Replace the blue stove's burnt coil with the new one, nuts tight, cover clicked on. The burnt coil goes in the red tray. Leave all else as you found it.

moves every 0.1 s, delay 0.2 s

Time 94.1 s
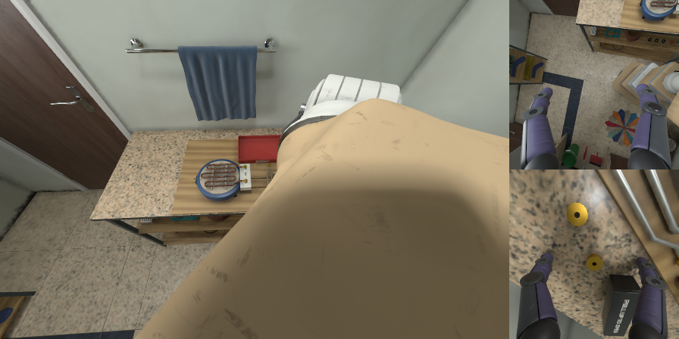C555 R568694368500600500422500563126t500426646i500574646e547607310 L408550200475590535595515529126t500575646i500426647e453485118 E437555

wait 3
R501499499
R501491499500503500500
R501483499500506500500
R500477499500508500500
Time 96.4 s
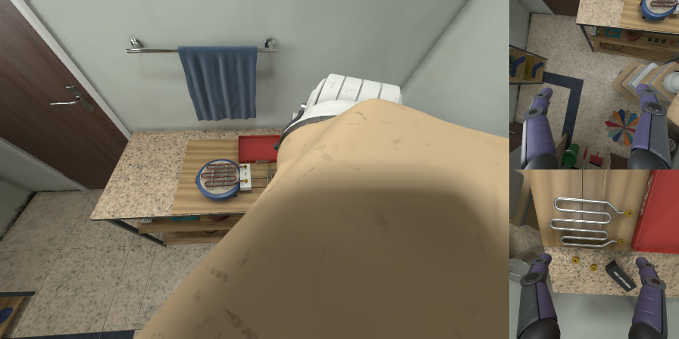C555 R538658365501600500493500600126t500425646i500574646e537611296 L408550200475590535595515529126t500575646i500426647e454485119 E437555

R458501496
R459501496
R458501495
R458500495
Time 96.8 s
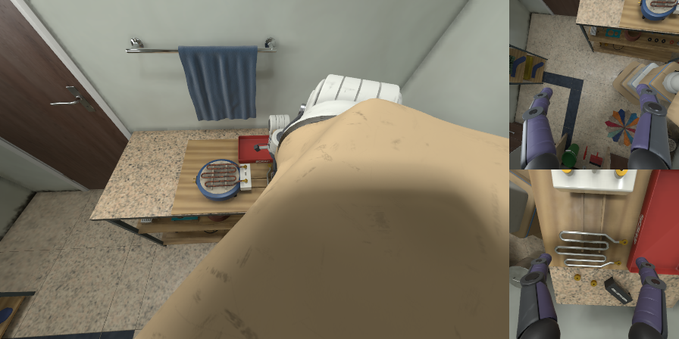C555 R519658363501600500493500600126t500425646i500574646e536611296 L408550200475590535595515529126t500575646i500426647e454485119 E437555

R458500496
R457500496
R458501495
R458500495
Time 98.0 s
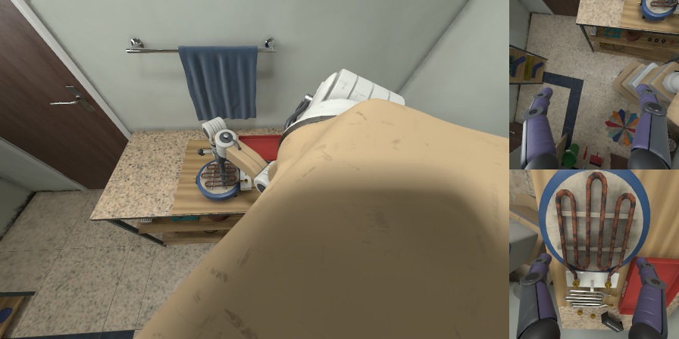C555 R466661359501600500493500600126t500425646i500574646e518607309 L409550200475590535595515529126t500575646i500426647e454485118 E437555

hold
hold
hold
R502501499
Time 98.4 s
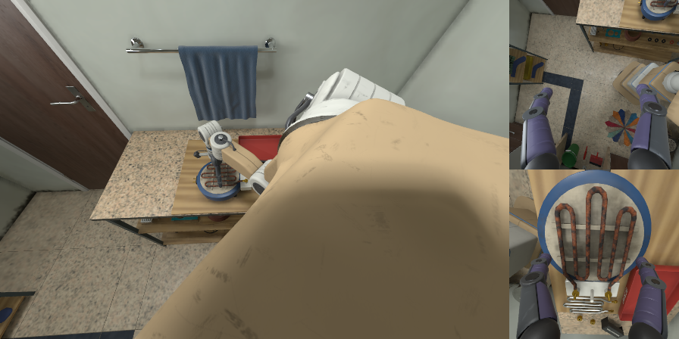C555 R463663358501600500493500600126t500425646i500574646e516606310 L409550200475590535595515529126t500575646i500426647e454485118 E437555

hold
hold
hold
R503509499500500501500
R503517499
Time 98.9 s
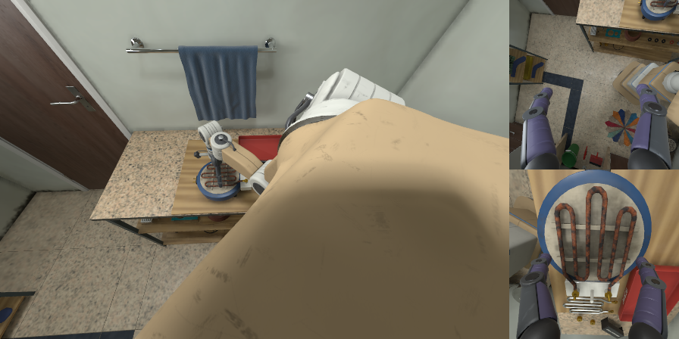C555 R463664358500600500493500600126t500425646i500574646e516606309 L409550200475590535595515529126t500575646i500426647e454485118 E437555

R503518498
R502513498
R502508498
hold
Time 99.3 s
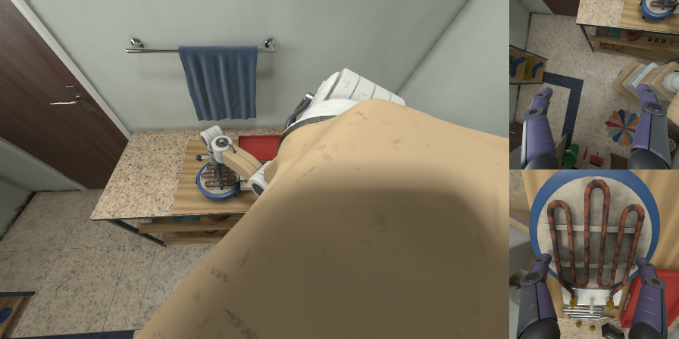C555 R463670358500600500493500600126t500425646i500574646e515606309 L409550200475590535595515529126t500575646i500426647e454485118 E437555

hold
hold
Rt500506500i500489500
hold
Rt500505500i500501500
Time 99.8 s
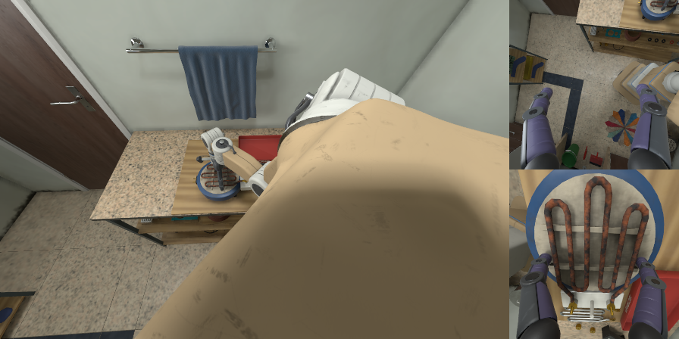C555 R463671358500600500493500600126t500425646i500574646e515606308 L409550200475590535595515529126t500575646i500426647e454485118 E437555

Rt500507503i500491504
Rt500521506i500467506
Rt500533505i500444501
Rt500537503i500440498
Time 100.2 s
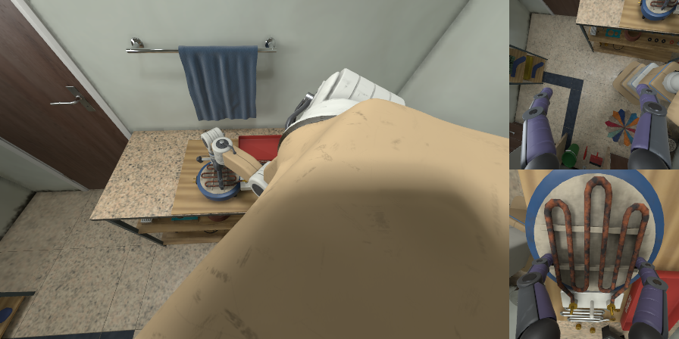C555 R463671358500600500493500600124t500430646i500571647e515606308 L409550200475590535595515529126t500575646i500426647e454485118 E437555

Rt500538503
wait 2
R502500499
R503499499
R503495499
R502489499
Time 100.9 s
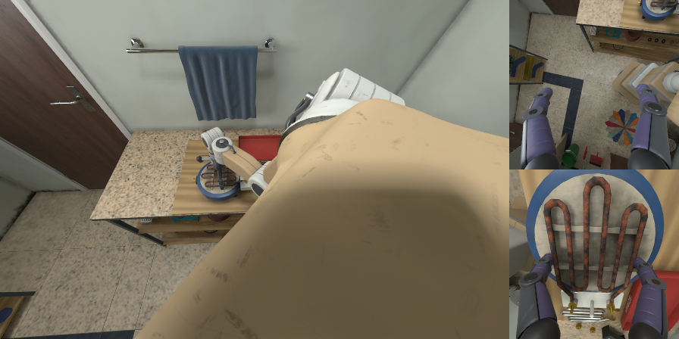C555 R463671358500600500493500600121t500431647i500568647e515606308 L409550200475590535595515529126t500575646i500426647e454485118 E437555

R502484499
R502480499
R502484499
R502492499
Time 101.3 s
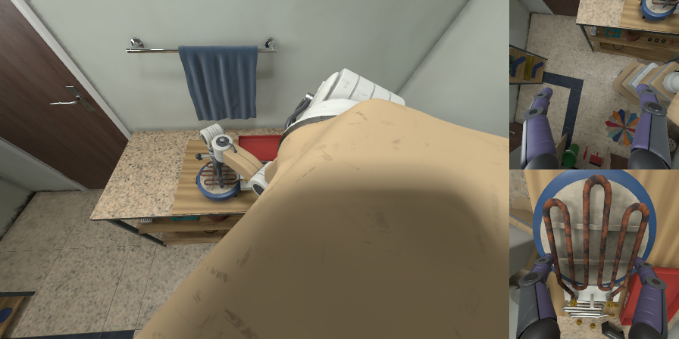C555 R463666358500600500493500600121t500431647i500568647e516606308 L409550199475590535595515529126t500575646i500426647e454485118 E437555

hold
hold
hold
hold
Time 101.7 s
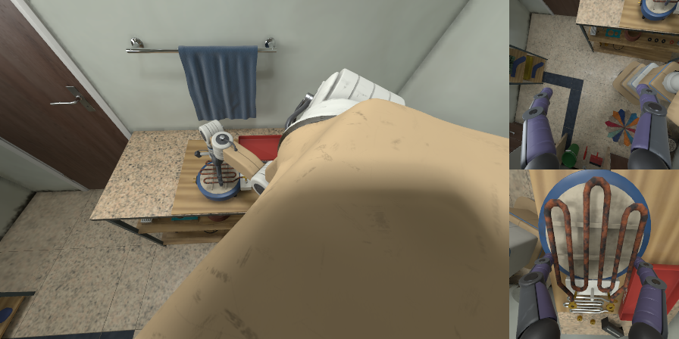C555 R463663358500600500493500600121t500431647i500568647e516606309 L409550200475590535595515529126t500575646i500426647e454485118 E437555

R507493506
R514487515
R522483525
R528480533499501501500
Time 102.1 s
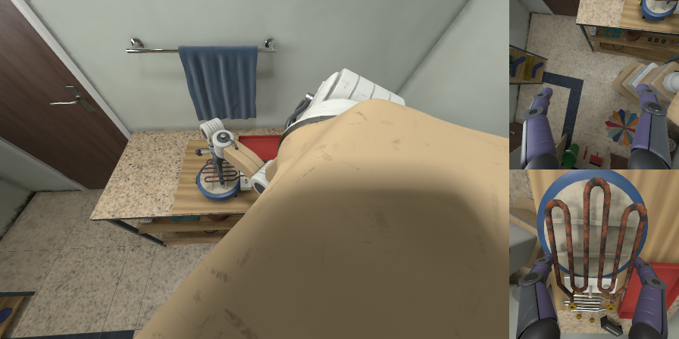C555 R465661360500600500493500600121t500431647i500568647e517606310 L409550200475590535595515529126t500575646i500426647e454485118 E437555

R531478538
R532477539
R532477539500501500500
R532477538
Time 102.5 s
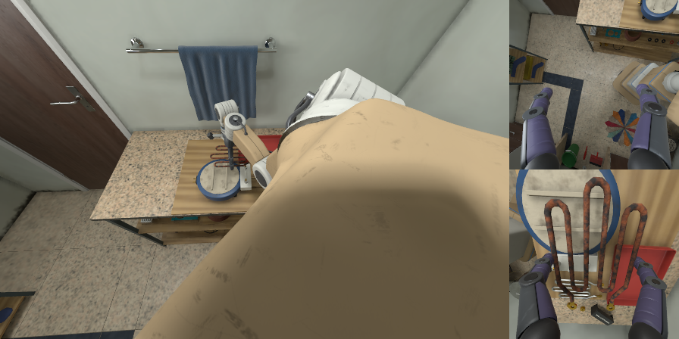C555 R477652376499600500494500600121t500431647i500568647e518605316 L409550200475590535595515529126t500575646i500426647e454485118 E437555

R532476538
R533476539
R532477538
R532476538501501501500
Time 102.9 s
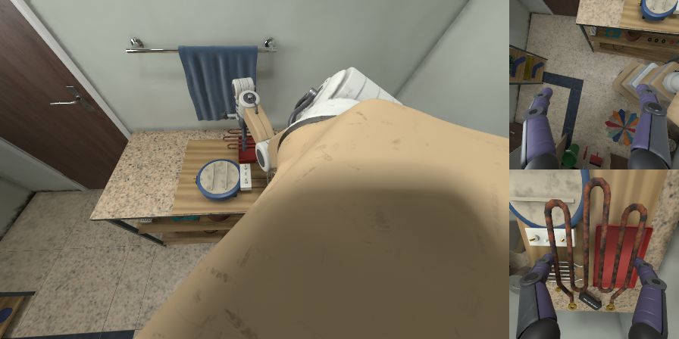C555 R490642393498600499495501600121t500431647i500568647e519599328 L409550199475590535595515529126t500575646i500426647e454485118 E437555

R531476536
R528480532500500500500
R523487524
R516494514
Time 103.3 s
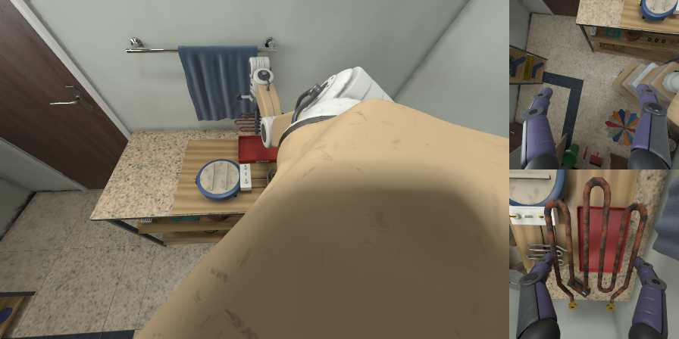C556 R504632410497600499495501600121t500431647i500568647e522589341 L409550199475590535595515529126t500575646i500426647e454485118 E437555

R507498504
hold
hold
hold
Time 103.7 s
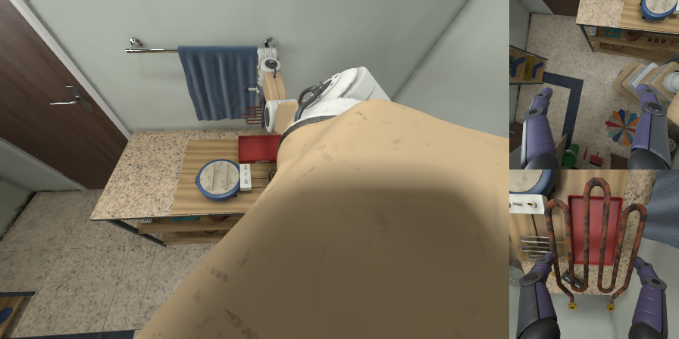C556 R509630417498600499495501600121t500431647i500568647e524581348 L409550199475590535595515529126t500575646i500426647e454485117 E437555

hold
hold
R500502496 L503502498
R500507496e492497506 L503507497e487498516
R500512496e492505506 L502513497e488505516
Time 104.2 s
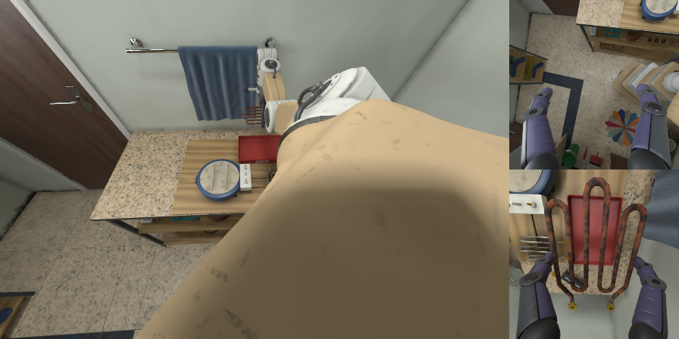C556 R509630417498600499495501600121t500431647i500568647e524581348 L409550199475590535595515529126t500575646i500426647e454485118 E437555

R500517495e492510506 L502517498e488510516
R500521496e492511506 L503522498e486512516
R500525496e492511506 L503525498e484513516
R500524496e492512506 L503525497e484513516
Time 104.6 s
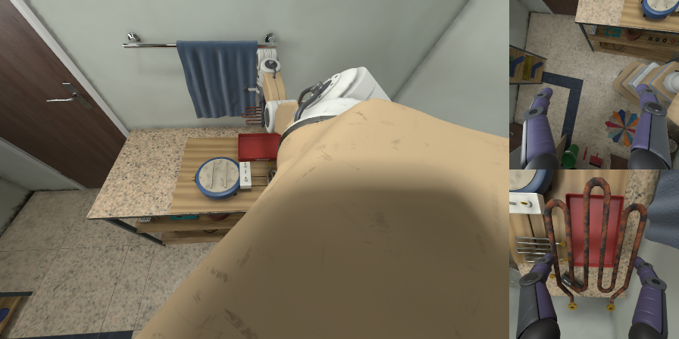C556 R509630417498600499495501600121t500431647i500568647e524582348 L408550200475590535595515529126t500575646i500426647e454485118 E437555

R500522495e492512505 L502523497e485513515
R501521495e492512506 L502522497e485513515
R501520496e492511506 L503521497e486512516
R500520496e492511506 L503521498e486512516
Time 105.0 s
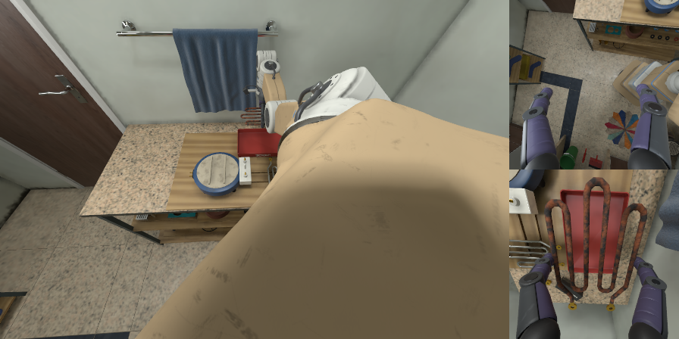C556 R509632417498600499495501600121t500431647i500568647e524582348 L408552199475590535595515529126t500575646i500426647e454485118 E437555

R500521496e492511506 L503521498e486513515
R500519496e492511506 L502519498e486513515
R501520496e492512506 L502521497e486513515
R501520496i500441498e493512505 L502521497e486513515
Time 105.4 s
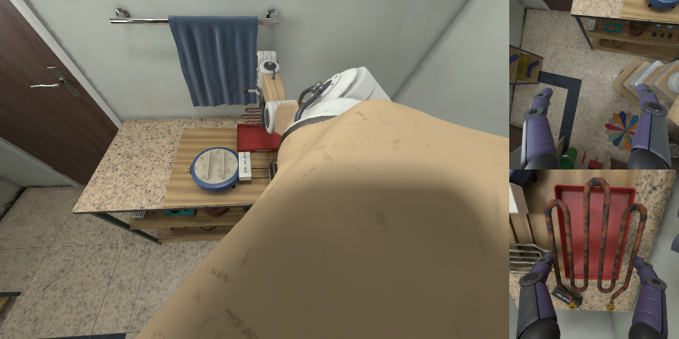C556 R509632417498600499495501600121t500431647i500568647e524582348 L409552200475590535595515529126t500575646i500426647e454485118 E437555

R500521496e493512505 L503521498e486513515
R500519496e492512506 L503519498e486513515
R500520496e492512505 L502521498e486514514
R500520496e492512505 L502521498e486514514
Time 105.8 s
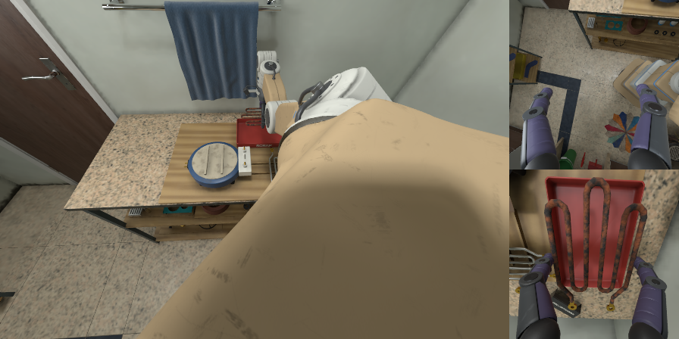C556 R509632417498600499495501600121t500430647i500568647e524582348 L409552199475590535595515529126t500575646i500426647e454485118 E437555

R500521496e493513505 L502521497e486514514
R501519496e493513505 L502519497e487513514
R501515496e493512506 L503516498e489512514
R500510496e493508506 L503511498e489509514
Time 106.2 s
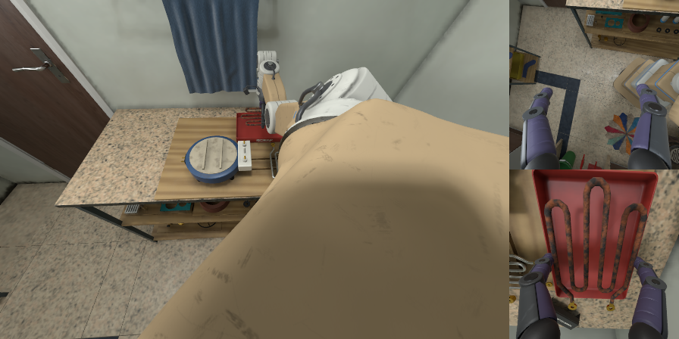C556 R509632417498600499495501600121t500430647i500568647e524582348 L409552199475590535595515529126t500575646i500426647e454485118 E437555

R500505497e493500506 L502505498e488501514
Re493493505
hold
R501499496
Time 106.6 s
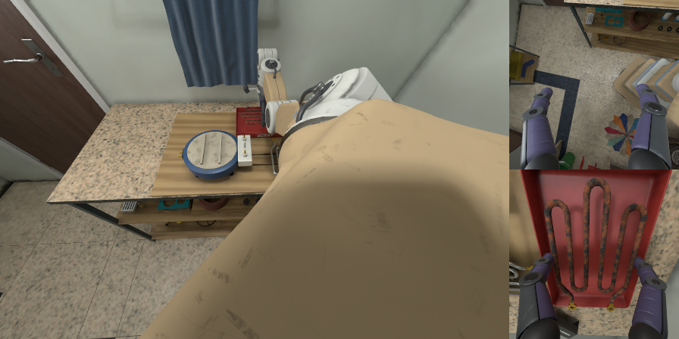C556 R510630417498600499495501600121t500430647i500568647e524582349 L409549199475590535595515529126t500575646i500426647e456484118 E437555

hold
hold
R500504496
R500511496501500500500
R501516495
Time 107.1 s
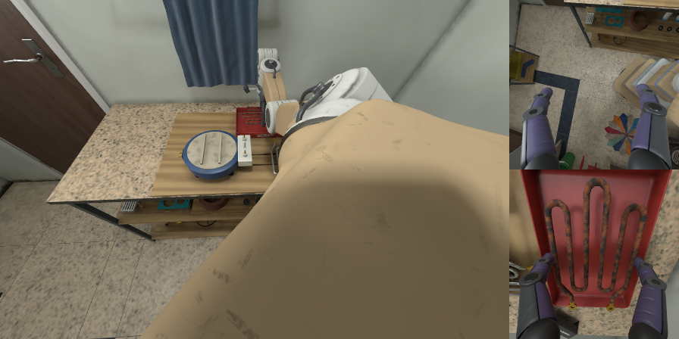C556 R510630417498600499495501600121t500430647i500568647e524582349 L409550199475590535595515529126t500575646i500426647e455484118 E437555

R501518495
R500516495
R500512496
R501507496
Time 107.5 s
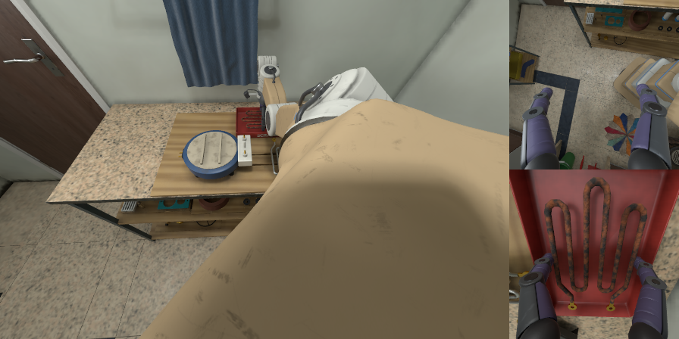C556 R510637416498600500495500600121t500430647i500568647e524583347 L409550199475590535595515529126t500575646i500426647e455484118 E437555

hold
hold
hold
R500499496
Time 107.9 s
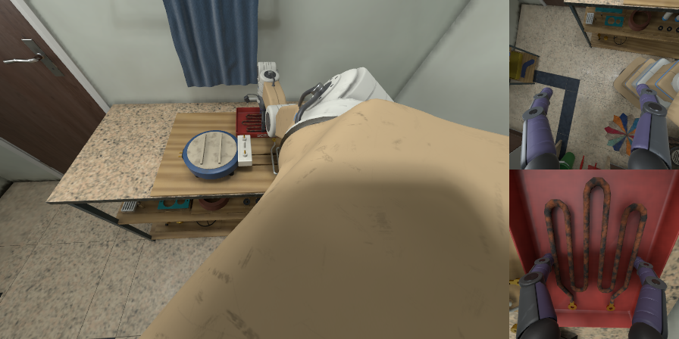C556 R510640416498600500495500600121t500430647i500568647e524584347 L409550199475590535595515529126t500575646i500426647e455484118 E437555

Rt500526504i500457503
R500499496t500507502i500488503
Rt500499500i500501500
Rt500497500i500503500
Ri500503500
Rt500498500
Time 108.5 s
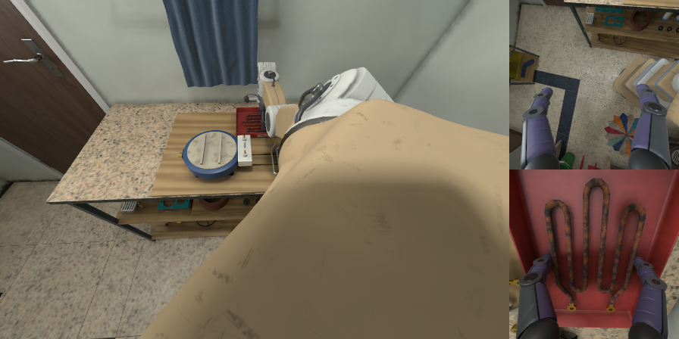C556 R510641416498600500495500600125t500428646i500570647e524584347 L409550199475590535595515529126t500575646i500426647e455484118 E437555

Ri500502500
R500499496500499500500
R500498496
R500494496
R501489496
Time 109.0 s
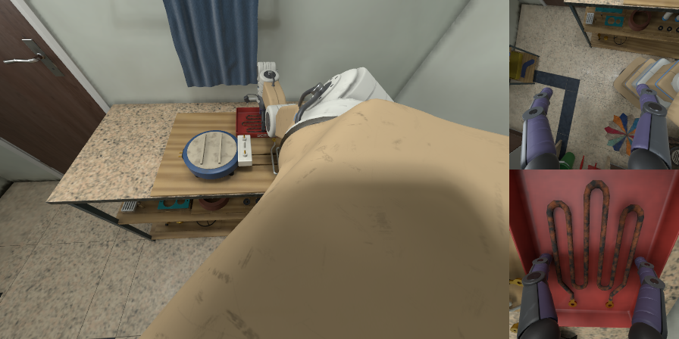C556 R510640416498600500495500600126t500426646i500573647e524584347 L409550199475590535595515529126t500575646i500426647e455484118 E437555

R501488496i500501500
R500490497
R500494497
hold
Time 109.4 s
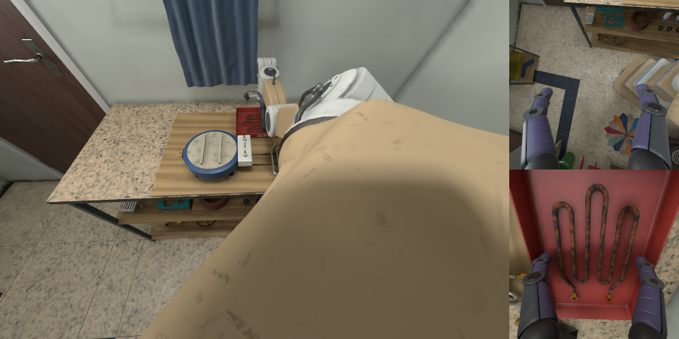C556 R510637416498600500495500600126t500426646i500574647e524584347 L409550199475590535595515529126t500575646i500426647e455484119 E437555

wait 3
R500499496
R499499495
hold
R500499496
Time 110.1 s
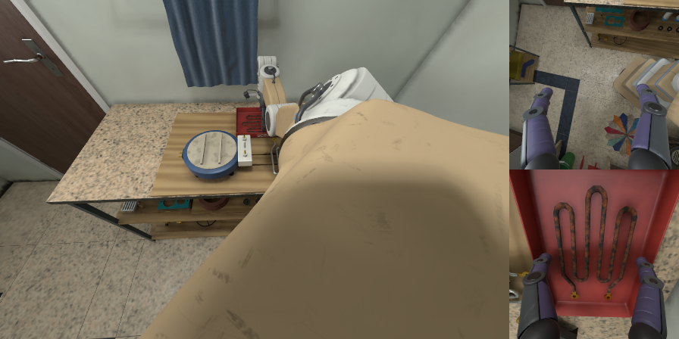C556 R510636416498600500495500600126t500426646i500575647e524583347 L409550199475590535595515529126t500575646i500426647e455484118 E437555

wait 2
R500498497 L503498498
R500494497e493485505 L503494498e487486513
R501488496e493479505 L502489497e487480514
R501483496e493474505 L502484497e487475514
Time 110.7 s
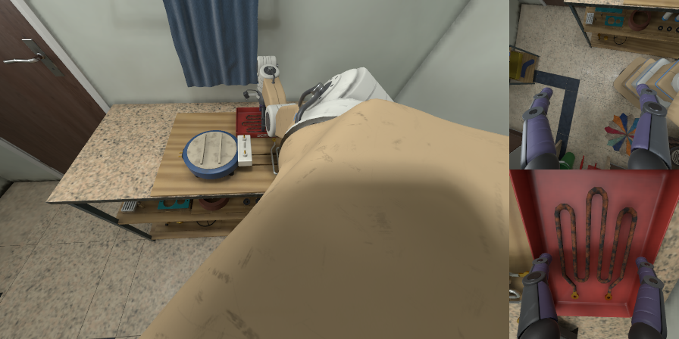C556 R509635416498600500495500600126t500426646i500574647e524583347 L409549199475590535595515529126t500575646i500426647e456484118 E437555

R500479496e493472505 L502479498e487472514
R500474496e493470506 L502474498e489470514
R501476496e493470506 L502476498e489471514
R501478497e493471506 L502478498e487472514
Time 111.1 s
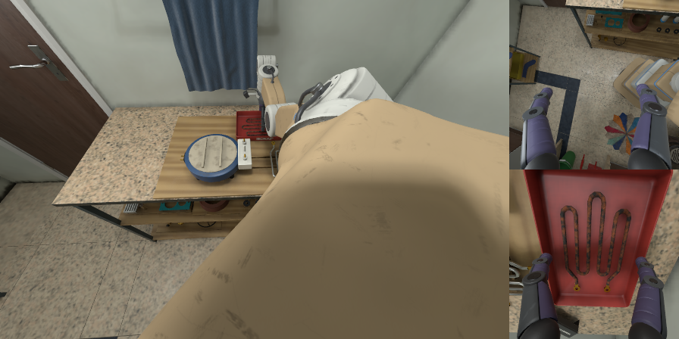C556 R509635416498600500495500600126t500426646i500574647e524583347 L409549199475590535595515529126t500575646i500426647e456484119 E437555

R501481497e493471505 L503481498e486472514
R500481496e493471505 L503481498e486472514
R500479496e493471505 L502480498e486471514
R500480496e492470505 L502480498e486472515
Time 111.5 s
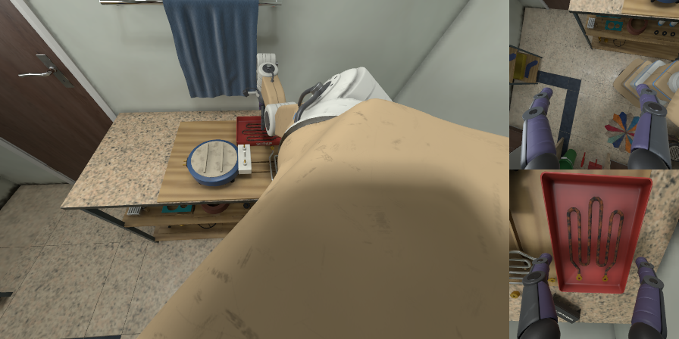C556 R509634416498600500495500600126t500426646i500574647e524583348 L409548199475590535595515529126t500575646i500426647e456484119 E437555

R501480496e492471506 L502480497e486472515
R501480496e493471506 L503481497e486472514
R501479496e492470506 L503480498e486471515
R500481496e492470506 L503480498e485471515
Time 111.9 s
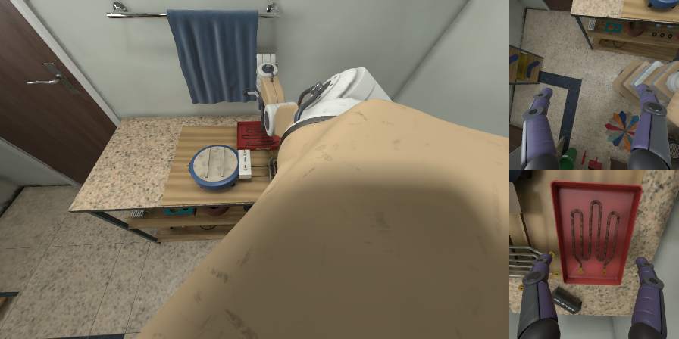C556 R509634416498600500495500600126t500426646i500574647e524583347 L408548200475590535595515529126t500575646i500426647e456484119 E437555

R500481496e492470506 L502481498e485472515
R500480496e492470506 L502480498e485471515
R501479496e492470506 L502479497e486471515
R501479496e492470506 L503479497e486471515
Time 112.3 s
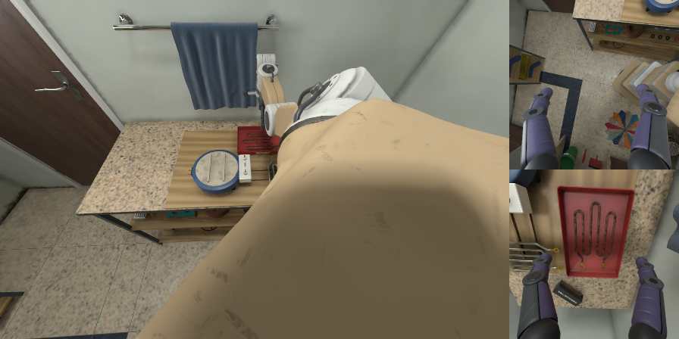C556 R509634416498600500495500600126t500426646i500574647e524583347 L409548200475590535595515529126t500575646i500426647e456484119 E437555

R501479496e492469506 L503479498e485471515
R500480496e491469506 L502480498e485471516
R500481496e491470506 L502481498e485471516
R500484496e491470506 L502484497e483472515
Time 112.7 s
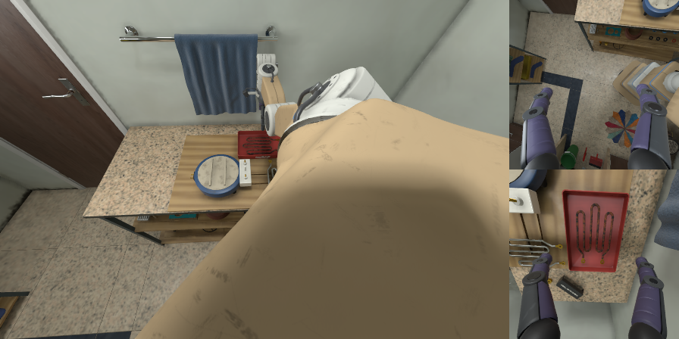C556 R509634416498600500495500600126t500426646i500574647e524583347 L409548200475590535595515529126t500575646i500426647e457484119 E437555

R501489496e491474506 L503489497e482476515
Re491482506 Le483484516
R500498495
hold
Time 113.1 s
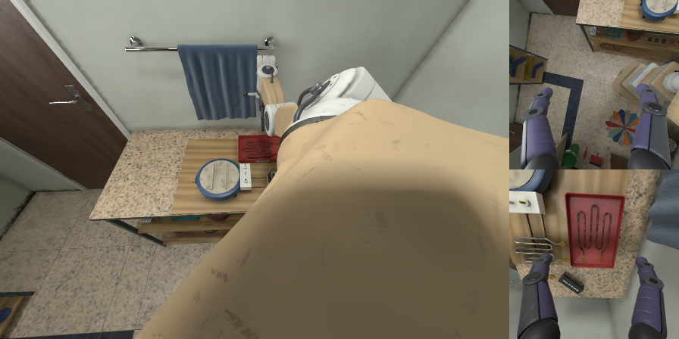C556 R509636416498600500495500600126t500426646i500574647e524583347 L408550199475590535595515529126t500575646i500426647e456484119 E437555

hold
hold
R503504488500498501500t500510500i500489500
R506509478501494501500t500512500i500488500
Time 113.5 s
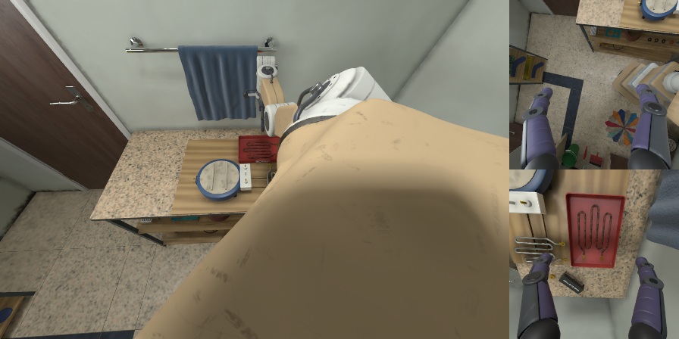C556 R509636416498600500495500600126t500426646i500574647e524583347 L409550199475590535595515529126t500575646i500426647e456484118 E437555

R509517469501486501500t500510499i500490499
R511524463500478501500t500507499i500491499
R513528460500471502500t500506499i500490499
R513530459501467502500t500506500i500489500
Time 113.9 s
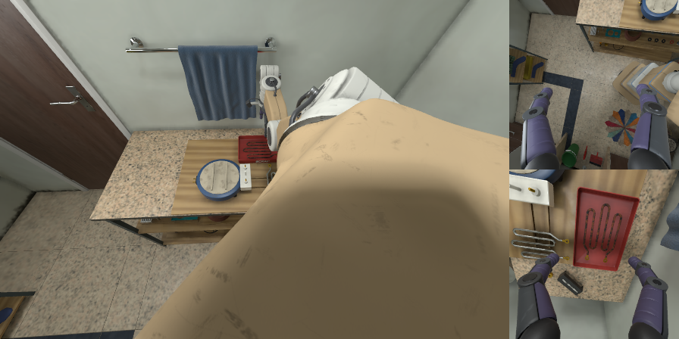C556 R512641407497600501480499598108t500438646i500562647e526591340 L409550199475590535595515529126t500575646i500426647e456484118 E437555

R513530458501465502500t500506500i500495500
R514530458501463502500t500507500i500496500
R515531457501461503500t500503501i500487500
R514530459502462503500t500499500i500498500
